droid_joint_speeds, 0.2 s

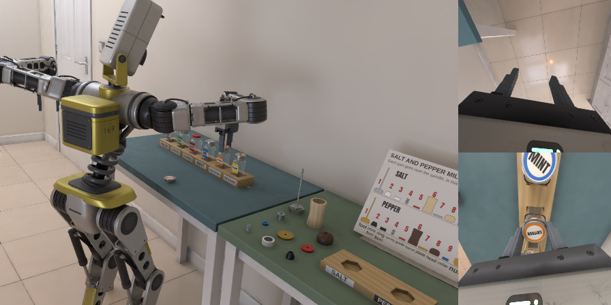R joints 103 53 -103 104 -83 85 -37, 441 -236 123, 0 1 -100, 100 -4 0, 45. L joints 68 117 -68 99 -80 90 -148, 215 594 163, 0 0 -100, -74 67 0, 63. Torso joints 422. Base. Camera -984 -1035 644, 83 45 -32, 50 -86 10

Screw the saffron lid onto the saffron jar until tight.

[0.02, 0.00, -0.05, -0.01, 0.01, -0.04, 1.34, 0.68, 0.00, 0.00, 0.00, 0.00, 0.00, 0.00, 0.00, 0.42, 0.002, 0.000, 0.000, 0.00]
